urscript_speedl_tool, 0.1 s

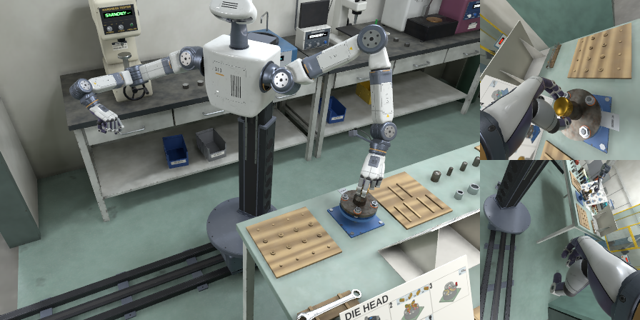R -569 913 1362, -5 97 -25, 98 0 -18, 22, tips 16 21 107, 17 72 108, 7 44 74, -10 40 66, -22 39 60. L 452 945 1044, 0 100 0, 42 0 91, 49, tips 15 -15 124, 24 -79 125, 6 -79 125, -10 -40 66, -21 -39 60. Base. Camera 1906, 0 61 79, 100 1 0

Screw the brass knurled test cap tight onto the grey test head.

speedl(in_tool([0.000, 0.000, 0.000, 0.00, 0.00, 0.00]), a=5) # right
rq_move(196) # right
set_thumb([0.000, 0.000, 0.000]) # right
set_index([0.000, 0.000, 0.000]) # right
set_middle([0.000, 0.000, 0.000]) # right
set_ring([0.000, 0.000, 0.000]) # right
set_little([0.000, 0.000, 0.000]) # right
speedl(in_tool([0.012, 0.004, 0.004, 0.00, 0.02, -1.34]), a=5) # left
rq_move(126) # left
set_thumb([0.000, 0.000, 0.000]) # left
set_index([0.000, 0.000, 0.000]) # left
set_middle([0.000, 0.000, 0.000]) # left
set_ring([0.000, 0.000, 0.000]) # left
set_little([0.000, 0.000, 0.000]) # left
set_base([0.000, 0.000, 0.00])
